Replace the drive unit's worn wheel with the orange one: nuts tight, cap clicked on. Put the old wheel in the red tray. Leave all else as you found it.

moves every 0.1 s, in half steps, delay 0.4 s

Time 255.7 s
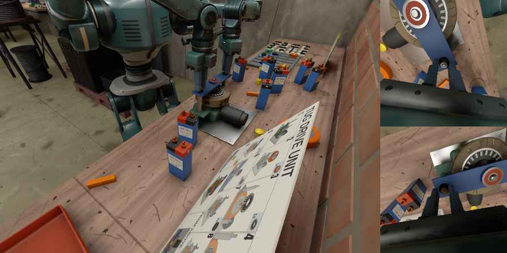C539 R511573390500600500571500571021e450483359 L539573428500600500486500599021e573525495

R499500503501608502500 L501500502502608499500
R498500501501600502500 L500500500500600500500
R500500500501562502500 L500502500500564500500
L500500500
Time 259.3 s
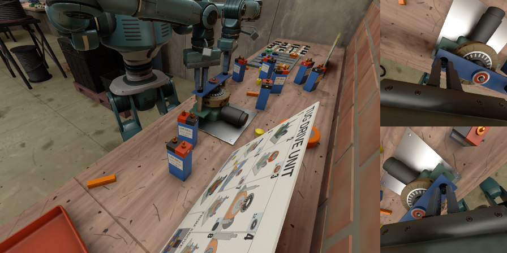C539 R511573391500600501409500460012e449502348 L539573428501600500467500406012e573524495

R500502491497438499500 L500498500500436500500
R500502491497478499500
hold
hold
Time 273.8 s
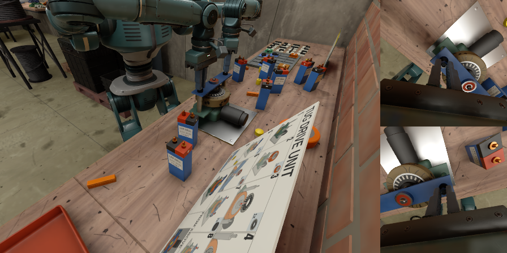C539 R511573391500600501443501418012e449506347 L539572429501600500497500400012e573524495

R500492491
R500492491
hold
hold
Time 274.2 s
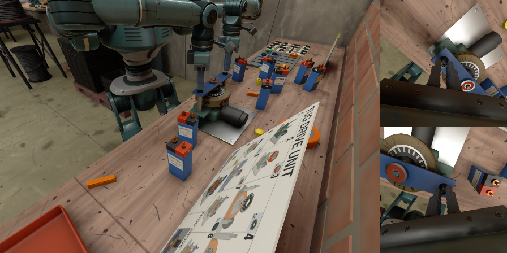C539 R511572391501600501497501400012e449508346 L539571429500600500498500400012e573523495

R500500500
hold
hold
hold
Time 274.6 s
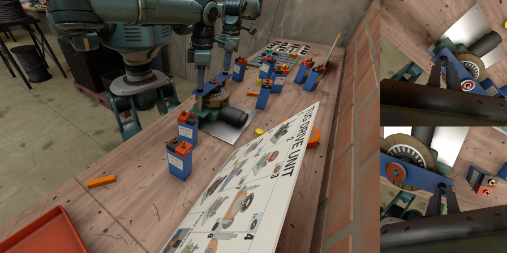C539 R511571389500600500497500400012e449508346 L539571428500600500498500400012e573523495

R498500501
R499500503
hold
hold
hold
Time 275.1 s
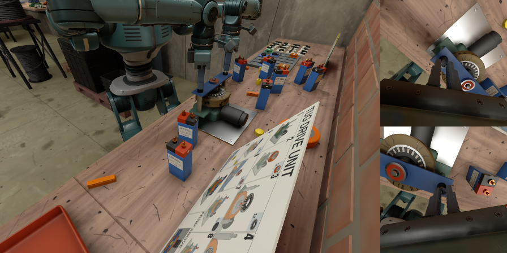C539 R511571390500600500497500400012e449508346 L539571428500600500498500400012e573523495

R500494500 L500494500
R499490498 L501488502
R494482494 L506478506500496500500
R486476487500504500500 L512472514500492500500
R472472474500508500500 L526480527501484502500
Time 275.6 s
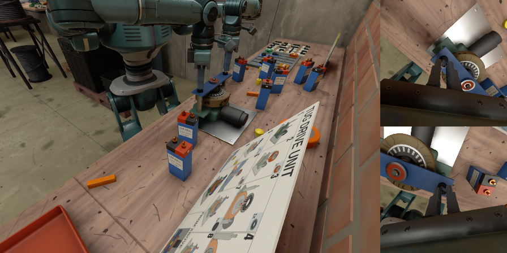C539 R511571390500600500497500400012e449508346 L539571428500600500498500400012e573523495

R457476459500510500500 L537498539501476502500
R445486445500514500500 L547524549500470500500
R435498435500518500500 L555548555502466499500
R431512431498520501500e414502467 L557566560502464499500
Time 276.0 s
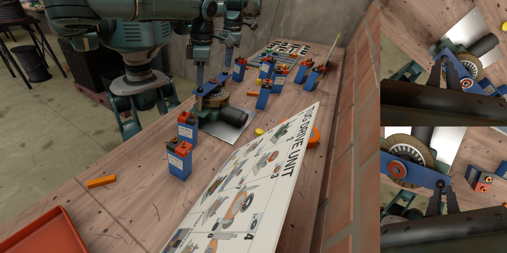C539 R510567389500600500496500400012e447506345 L540567430500600500501500400012e573522497

R432526434498518501500e418506474 L557572558499464498500
R436540437500518500500 L559574559499464498500
R437552439501520502500 L559574559500464500500
R440558439501520502500 L558574557500464500500
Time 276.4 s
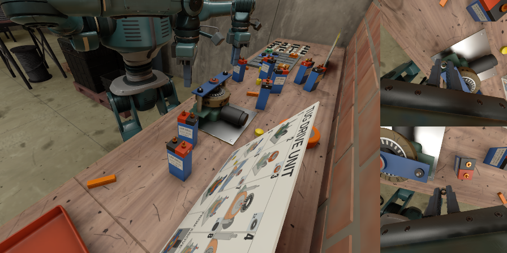C539 R498564377501600500485500401012e432505338 L550571440500600500522500403012e566524513

R443560440500518500500 L556574556499466498500
R445564445498518501500 L549574548499470498500e484500518
R455568454498518501500 L538572536502476499500e498506505
R466576466500518500500 L526564522502484499500
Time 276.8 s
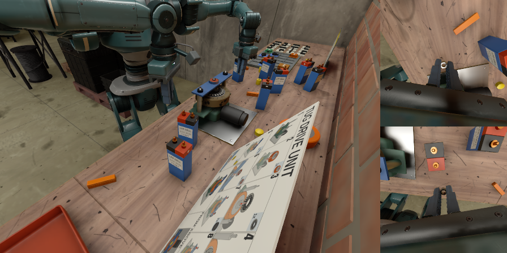C539 R484572363500600500471500404012e414509333 L563587453499600500548500412012e556523528

R478582476500518500500 L513556511500492500500
R489584488500514500500e499532498 L505544504
R495582496500510500500 L501532502
R499570498498506501500 L500518500
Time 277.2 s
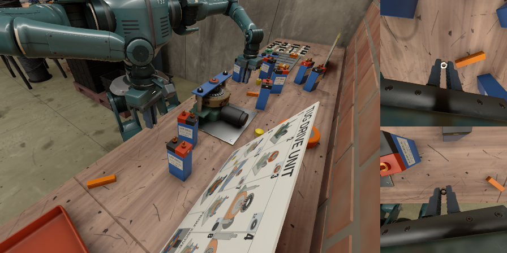C539 R473586351500600500458500409012e400517331 L573604464500600500566500425012e553523531

R500554500 L500508500
R500540500
R502526499
R502514499
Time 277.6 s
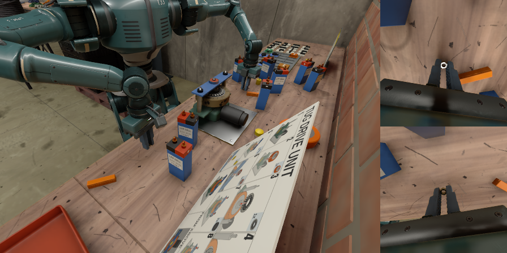C539 R470604348500600500448500414012e399525331 L575614465500600500569500427012e555524529

R501508502
hold
hold
R501504502 L500502500
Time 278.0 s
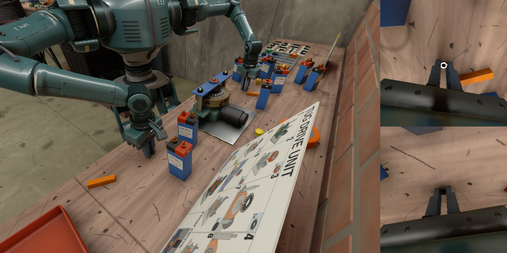C539 R470614347500600500448500415012e401529331 L575614465500600500569500427012e555524529

R501500502502500499515 L500500500500500500515
hold
R500500500500500500500 L499498498
hold
R500498500
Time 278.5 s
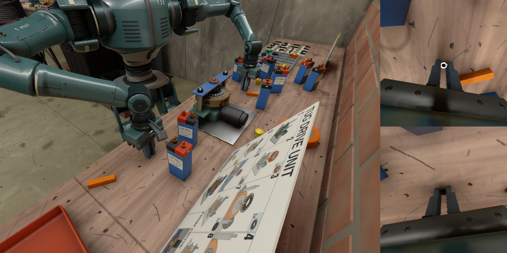C539 R470614347500600499448499415012e401529331 L575614465500600500569500427012e555524529

R500492500 L502492499
R500484500 L500482500
R500470500 L495468496500502500500
R500454500500498500511 L488454491500504500511
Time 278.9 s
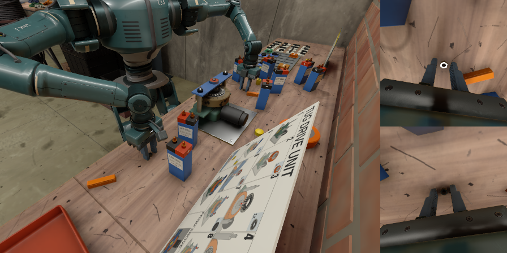C539 R470614348500600500447500415027e401529331 L575614465500600500569500428027e555524529

R502434499500496500500 L477440478500510500500
R502420504500494500500 L466430466500516500500
R510414510500492500500e501454502 L455426454500522500500
R519414519500488500500 L446426447500526500500
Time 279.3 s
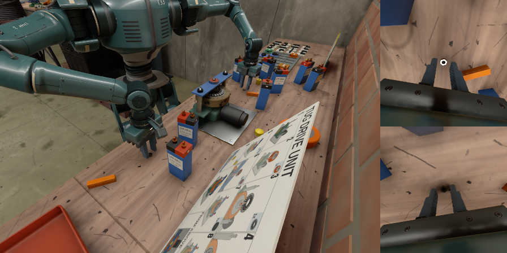C539 R470610348500600500447500415027e400528331 L575610465500600500568500427027e554524530

R531418531500488500500 L444428444500528500500
R542424543501488502500 L443426442501528502500
R550430550501488502500 L443424442501528502500
R556434554500488500500 L443426442500528500500
